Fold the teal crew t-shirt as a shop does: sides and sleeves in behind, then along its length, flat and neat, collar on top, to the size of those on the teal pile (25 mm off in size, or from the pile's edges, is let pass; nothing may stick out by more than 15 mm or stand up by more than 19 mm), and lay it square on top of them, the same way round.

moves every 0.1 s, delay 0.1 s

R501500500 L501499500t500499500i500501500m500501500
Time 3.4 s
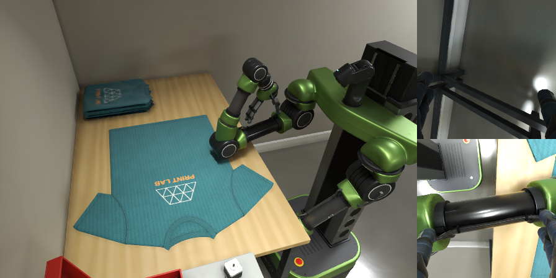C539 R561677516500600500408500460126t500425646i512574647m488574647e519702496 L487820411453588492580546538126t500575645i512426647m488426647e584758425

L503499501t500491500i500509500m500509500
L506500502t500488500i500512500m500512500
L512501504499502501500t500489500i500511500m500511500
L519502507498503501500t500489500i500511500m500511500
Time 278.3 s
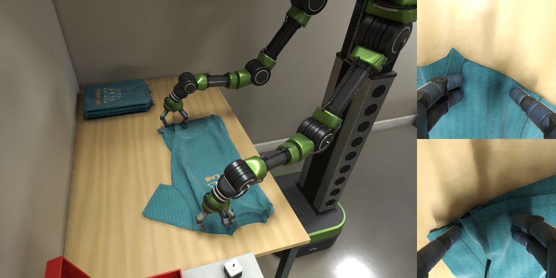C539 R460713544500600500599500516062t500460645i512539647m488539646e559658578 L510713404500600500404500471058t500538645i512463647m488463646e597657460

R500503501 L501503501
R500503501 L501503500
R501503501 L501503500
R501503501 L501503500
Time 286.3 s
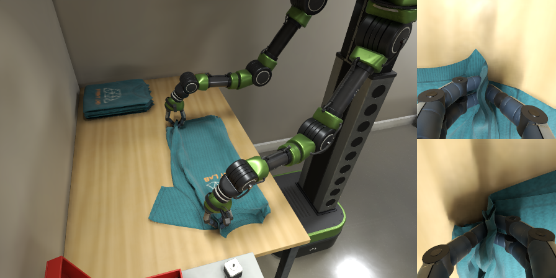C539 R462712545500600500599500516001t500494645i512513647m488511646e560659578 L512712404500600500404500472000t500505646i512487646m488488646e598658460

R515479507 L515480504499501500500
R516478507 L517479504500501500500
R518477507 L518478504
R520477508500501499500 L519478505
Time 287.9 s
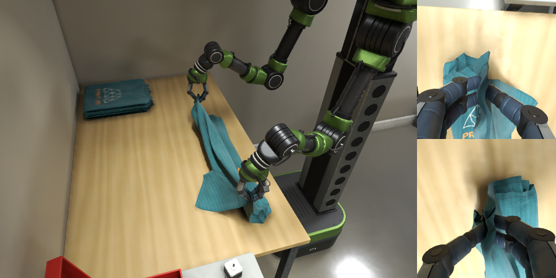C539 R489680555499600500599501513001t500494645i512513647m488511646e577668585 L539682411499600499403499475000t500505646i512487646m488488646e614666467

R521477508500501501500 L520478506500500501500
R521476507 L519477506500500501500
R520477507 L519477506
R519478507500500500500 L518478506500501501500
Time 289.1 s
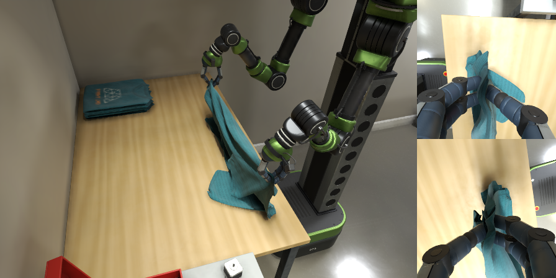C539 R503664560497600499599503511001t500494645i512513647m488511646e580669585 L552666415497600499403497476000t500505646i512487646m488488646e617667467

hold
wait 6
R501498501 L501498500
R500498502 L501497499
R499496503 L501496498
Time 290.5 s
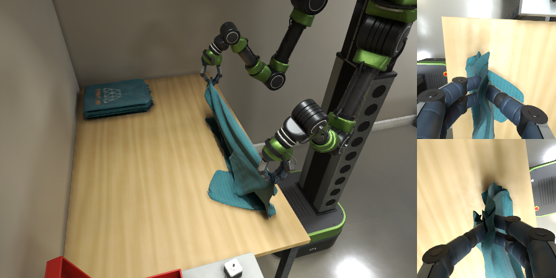C539 R503662561497600499599503511001t500494645i512513647m488511646e578668585 L552664414497600499403497476000t500505646i512487646m488488646e615666465

R500496504 L501496498
R500497503 L501497499499500500500
hold
hold
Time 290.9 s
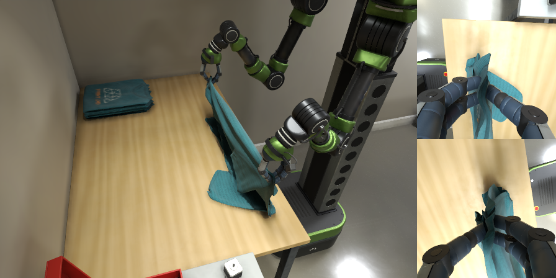C539 R502661562497600499599503510001t500494645i512513647m488511646e578668585 L552663413497600499403497476000t500505646i512487646m488488646e615666464

hold
hold
L501499501
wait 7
R499501500 L499500500
R497503500 L498502500
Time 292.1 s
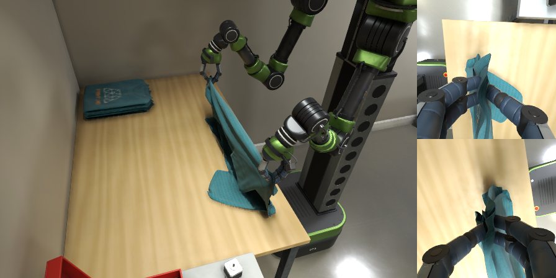C539 R502661562497600499599503510001t500494645i512513647m488511646e577668585 L552663413497600499403497476000t500505646i512487646m488488646e615666464

R494506499501500499500 L494505499500500499500
R490509498 L491508498501500498500
R485512496501500498500 L486512496501500498500
R482516494501500497500 L483516495501500497500
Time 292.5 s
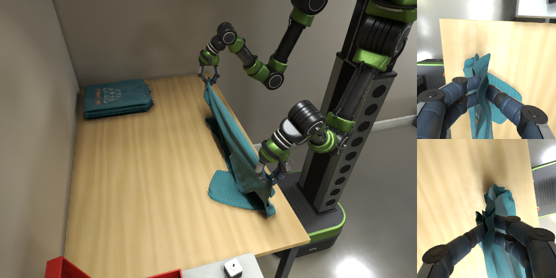C539 R499664561498600500599502511001t500494645i512513647m488511646e577668585 L549666412498600499403498477000t500505646i512487646m488488646e614666464

R479518493501500497500 L480518495501500497500
R478519493501500497500 L479519495501500497500
R478519493501500497500 L479519494501499497500
R479520494501501497500 L479519494500499497500
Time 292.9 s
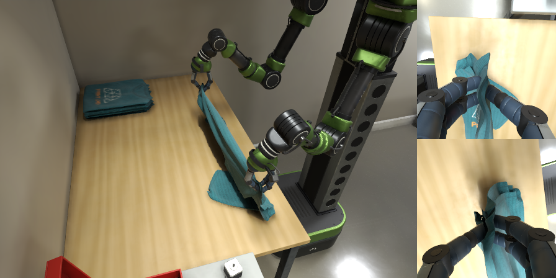C539 R492670558503600501599497511001t500494645i512513647m488511646e573666584 L542672410502600501403503476000t500505646i512487646m488488646e611664463

R479519494 L480518495500499497500
R479518494500500498500 L480517495500500497500
R482515494500500498500 L483515496501500498500
R485513496501500498500 L486512497501500498500
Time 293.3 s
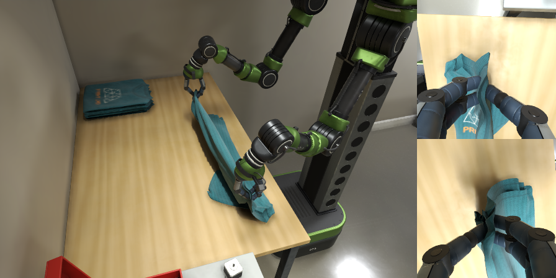C539 R483678555507600502599493510001t500494645i512513647m488511646e568664582 L533680408507600502403507476000t500505646i512487646m488488646e605662461

R490509497 L491508498
R494505499 L495505498
R498502500500500500500 L498502499
hold
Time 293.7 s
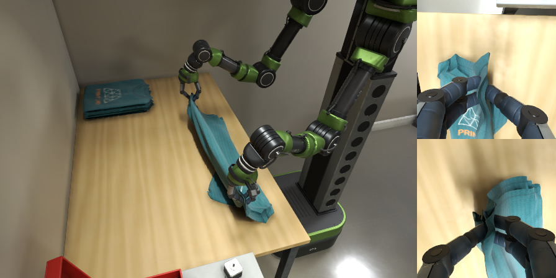C539 R480681554508600503599492510001t500494645i512513647m488511646e566663581 L531683407508600503403509476000t500505646i512487646m488488646e604661461

hold
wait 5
L502499501
R503499502 L504499502 B502500500
R506499502 L506499502 B505500500
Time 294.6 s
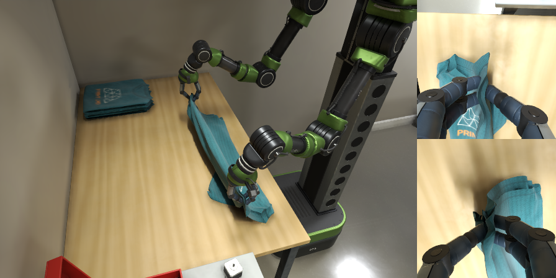C539 R480681554508600503599492510001t500494645i512513647m488511646e566663581 L531683407508600503403508476000t500505646i512487646m488488646e604661460

R508500503 L507499502 B507499500
R509500503 L509499503 B508499500
R511499504 L512499504 B510499500
R514499504 L515499504 B512500500
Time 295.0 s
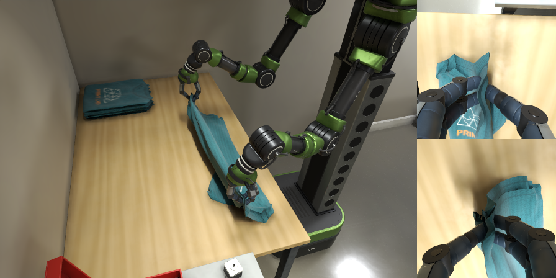C539 R480681554508600503599492510001t500494645i512513647m488511646e565664581 L530683407508600503403508476000t500505646i512487646m488488646e603662461

R516499504 L516499504 B514499500
R518500504 L517499504 B514499500
R518499505 L518499505 B515499500
R519500506 L519499505 B516499500
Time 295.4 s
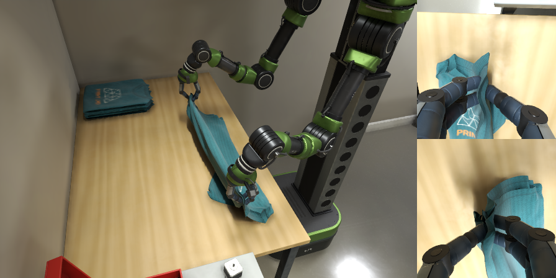C539 R479681554508600503599492510001t500494645i512513647m488511646e563665581 L530683406508600503403508476000t500505646i512487646m488488646e601664461

R519499506 L520499505 B516499500
R519500506 L518499505 B515499500
R519499506 L519499506 B515499500
R519499505 L518499505 B515499500
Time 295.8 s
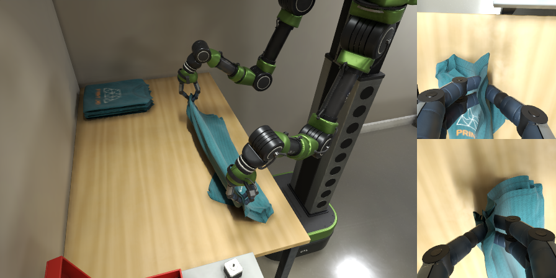C539 R479681554508600503599492510001t500494645i512513647m488511646e562668581 L530683407508600503403508476000t500505646i512487646m488488646e598666462

R517499505 L517499505 B514499500
R515500504 L515499504 B512499500
R513499504 L514499504 B510499500
R512499504 L512499503 B509499500
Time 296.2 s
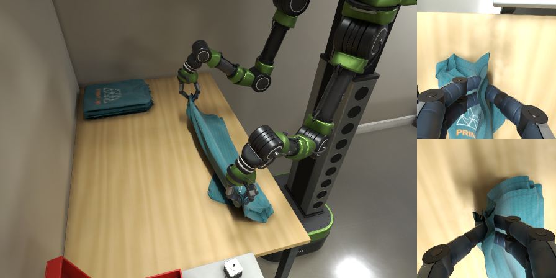C539 R479681554508600503599492510001t500494645i512513647m488511646e561669581 L530683407508600503403508476000t500505646i512487646m488488646e596667463

R510499504 L510499503 B507500500
R507499503 L507499502 B505500500
hold
hold
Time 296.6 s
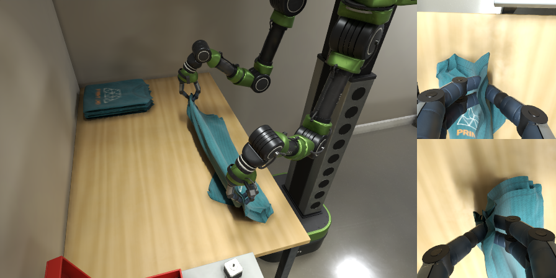C539 R480681554508600503599492510001t500494645i512513647m488511646e560670581 L530683407508600503403508476000t500505646i512487646m488488646e595668464

hold
hold
R501500501
hold
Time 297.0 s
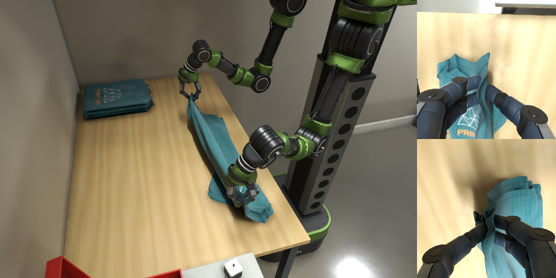C539 R480681554508600503599492510001t500494645i512513647m488511646e561670581 L530683407508600503403508476000t500505646i512487646m488488646e595668464

hold
hold
hold
R500501501 L500500501
R498502500 L499502500500500499500
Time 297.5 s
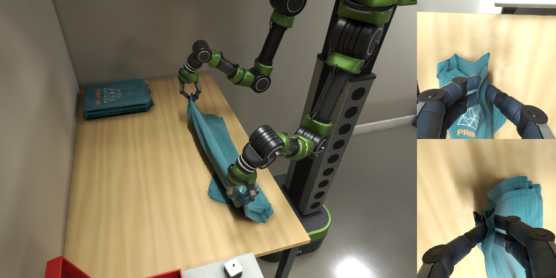C539 R480681554508600503599492510001t500494645i512513647m488511646e561670581 L530683407508600503403509476000t500505646i512487646m488488646e595668463

R496505499500500499500 L496505499
R493508498501500498500 L493508498501500498500
R490512497501500497500 L490511498501499497500
R487516496501500496500 L488514497501499496500
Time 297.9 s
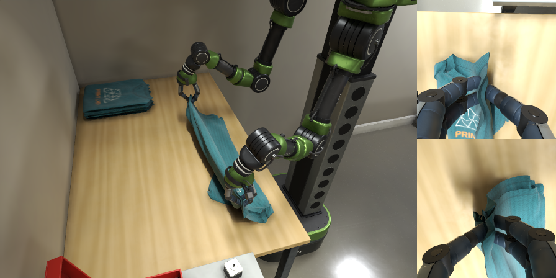C539 R478684553510599504599489510001t500494645i512513647m488511646e559670581 L528686406511599504404511476000t500505646i512487646m488488646e594668463

R485518495501500496500 L486517496501499496500
R484520495501500496500 L484519496501500496500
R483521495501500496500 L484519496501499495500
R483521495501500495500 L483519496501499495500
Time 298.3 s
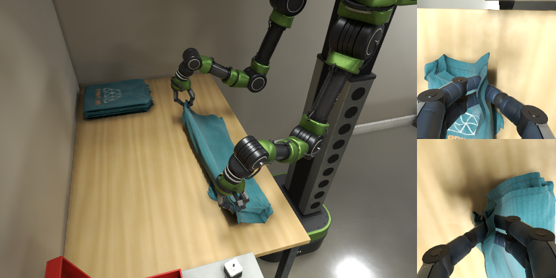C539 R472691551516599506598484509001t500494645i512513647m488511646e554668579 L522692404516599505405517475000t500505646i512487646m488488646e589666460

R483521494501500495500 L484519496501499495500
R482521494501500495500 L483519495501500496500
R482521494501500496500 L483520496501500496500
R483521494501500496500 L483520496501499496500
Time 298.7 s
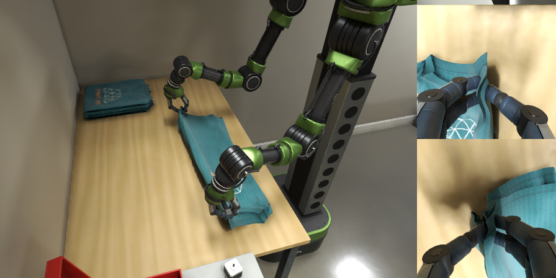C539 R467698549522597507597477509001t500494645i512513647m488511646e549666577 L517699403522597507406523475000t500505646i512487647m488487646e585664458

R483521494501500496500 L484519496501499495500
R483520494501500496500 L484519496501500496500
R484519495501500497500 L484518497501500496500
R485518495501500497500 L485517497500500497500
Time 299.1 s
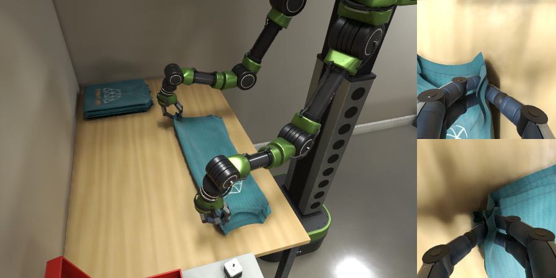C539 R460706547528596509596472509001t500494645i512513647m488511646e542663575 L511706401527596509408529475000t500504646i512487647m488487646e580661455

R487515496 L488513498500500498500
R490512497501500498500 L491510498500500498500
R494508498 L494507499
R496505499 L496504500
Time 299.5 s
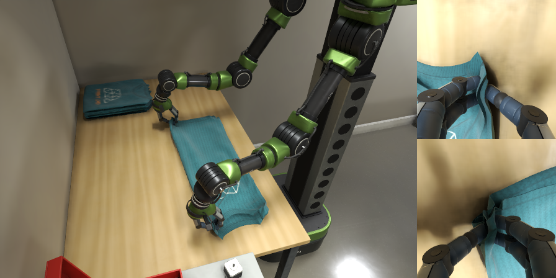C539 R455711545531595510594468508001t500494645i512513647m488511646e536659572 L506711400531595510409532475000t500504646i512487647m488487646e574657452

L498502501500500500500
hold
hold
hold
hold
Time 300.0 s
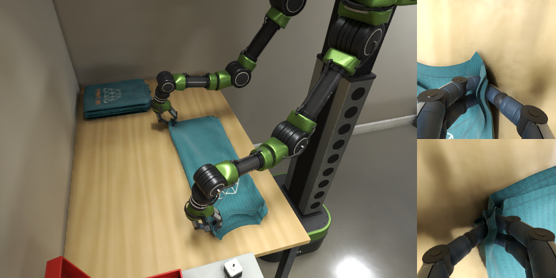C539 R455712545531595510595468508001t500494645i512513647m488511646e535658572 L506712400531595510409532475000t500504646i512486647m488487646e573656452

R500499500t500531479i500473486m500474487 L500499500t500467477i500526487m500526487
R499499499t500518488i500484492m500486492 L499499500t500481487i500515493m500515493
R498498499t500489499i500507499m500509499 L498498500t500511498i500493499m500492499
R498498499t500469501i500524500m500525500 L498498500t500529500i500477500m500476500
R498498499t500464502i500528501m500529501 L498497500t500537501i500473501m500472501
R498498499t500473501i500522500 L498497500
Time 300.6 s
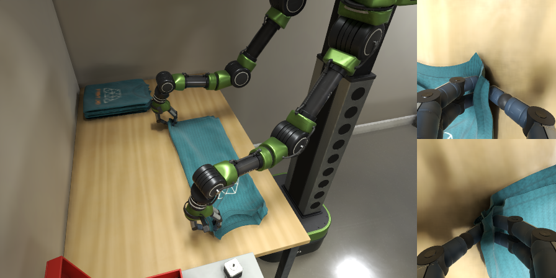C539 R454712544531595510595468508017t500485644i512519646m488519646e534658572 L505712400531595510409532475016t500514644i512480646m488481646e573656452

R497497499t500489500i500509500m500510500 L497497500t500513500i500491500m500491500
R497497499t500498500m500502500 L497497500t500503500
R496497499 L497497500
R496497499i500499500 L497497500
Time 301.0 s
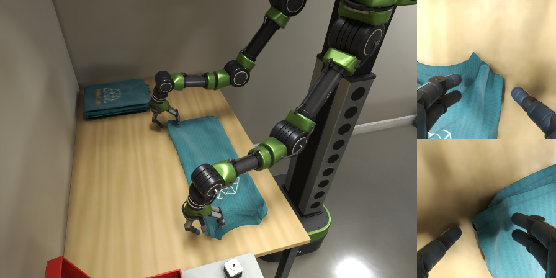C539 R453711544531595510595468508063t500459646i512540647m488540647e533657571 L504711399531595510409532475063t500541645i512461647m488461647e572655451

R495497499 L496497499
R495496499499501500500 L495497499
R494496499 L494496499500500501500
R493495498 L493496499
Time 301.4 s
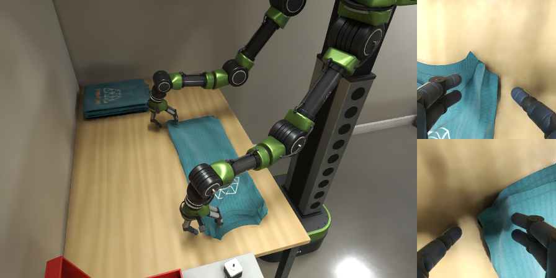C539 R451710543531595510595468508062t500460646i512539647m488539647e531655570 L502711399531595510409532475062t500540645i512461647m488461647e570653450

R493496498 L493495498
R493495498500500501500 L493495498
R493494498 L494494498
R494494499 L495493499
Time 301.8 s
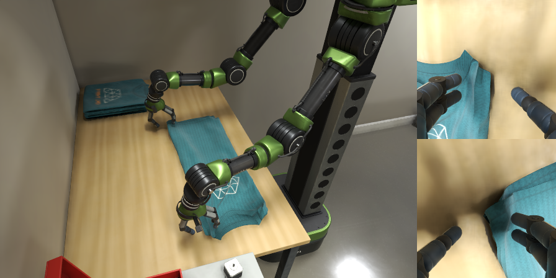C539 R448709542531595509595469508062t500460646i512539647m488539647e528653569 L499709398530595510409532475062t500540645i512461647m488461647e568651449

R496494499 L496493499
R497493500 L498493500499500501500
R499491501499500502500 L499491500499500502500
R501488501499500503500 L501489501499500503500
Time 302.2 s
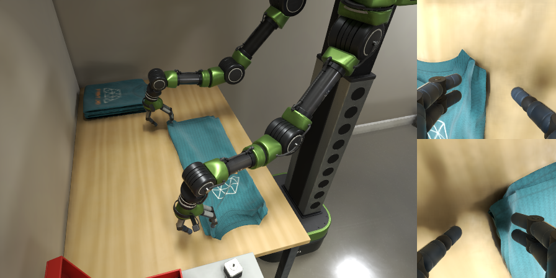C539 R446707541530595509595469508062t500460646i512539647m488539647e527652569 L497707397530595510409532475062t500540645i512461647m488461647e567650448

R503486502499500504500 L502485501499501504500
R503482501499500504500 L503482502499501504500
R503481502499501504500 L503479502499501504500
R504479502499501504500 L503478501499500504500
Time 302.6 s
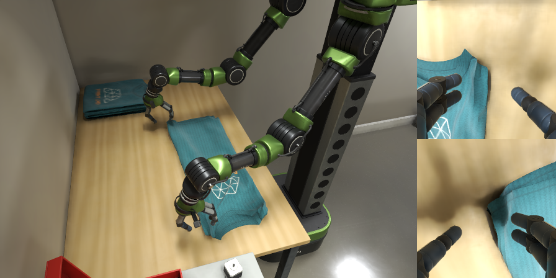C539 R446703541526596508596473508062t500460646i512539647m488539647e529654570 L497703398526596508407527475062t500540645i512461647m488461647e569652449

R504479502499501504500 L504478502499500504500
R505480502499501504500 L504479502499501504500
R506482502499501504500 L504480503499502504500
R507483502499502504500 L505481503499503504500
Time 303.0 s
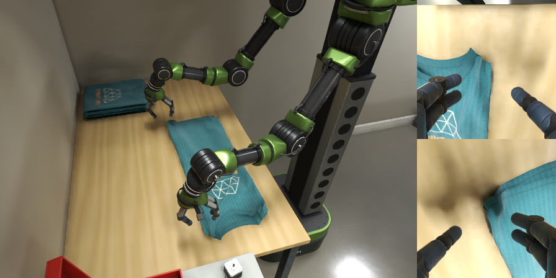C539 R447695542521598506597478507062t500460646i512539647m488539647e532656570 L498696398521598507406522475062t500540645i512461647m488461647e571654450

R509483502499502504500 L506483505499504504500
R512484503499502504500 L507483506499504504500
R515484503499502504500 L508483508500504504500
R517484503499503504500 L510483509500504504500
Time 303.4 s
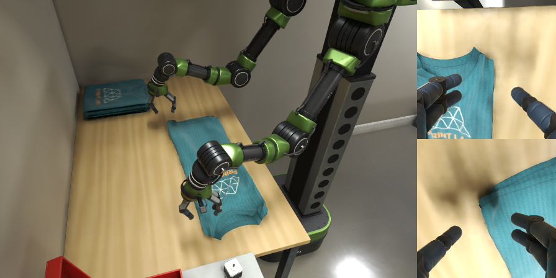C539 R450689542515599505599484505062t500460646i512539647m488539647e536659572 L500689399516599504403516480062t500540645i512461647m488461647e574657452

R520484504499503504500 L512484511499504504500
R522484504499503504500 L513484512499505504500
R525485504499502503500 L514485513499505504500
R526486503499502503500 L515485514500504504500
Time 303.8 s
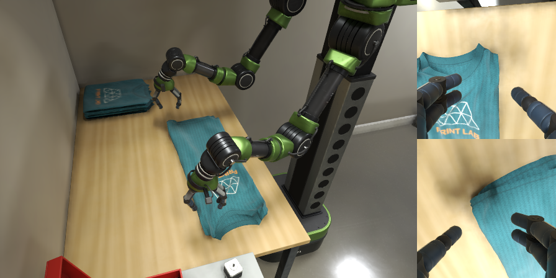C539 R457683543510599503599490501062t500460646i512539647m488539647e543662573 L504683403511599502402511485062t500540645i512461647m488461647e578660455

R528486504499502504500 L516486516500504504500
R530486504499503504500 L516486517499504504500
R532486504499503504500 L517486518499504504500
R533486504499503504500 L518486519499504504500
